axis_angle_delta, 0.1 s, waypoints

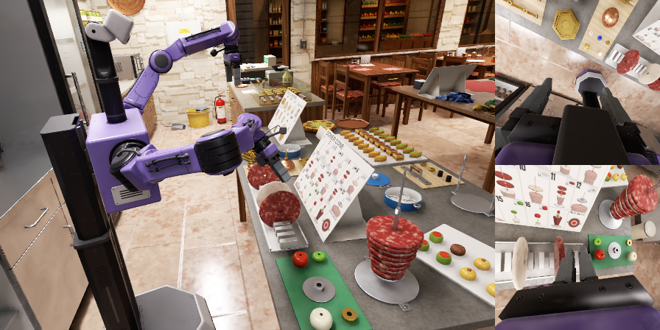R 527 -267 220, 41 -43 -80, -9 -90 44, 13. L 577 317 457, 0 0 -100, 0 -100 0, 94. Base. Camera 85 -1065 693, 33 85 -42, 92 -39 -6

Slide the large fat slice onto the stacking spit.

right position: -1.8 7.1 -0.3; rotation: 0.94 0.06 -0.34 16.2
left position: 0.0 0.1 -0.1
base: 0.0 0.0 0.0
